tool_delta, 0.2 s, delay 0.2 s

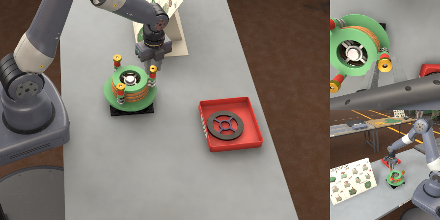R 25 1332 1285, 1 100 0, 88 -1 48, 28. Base. Camera 2277, 4 77 64, 100 -5 0

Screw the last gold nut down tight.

R500500500500501601472 B500500500
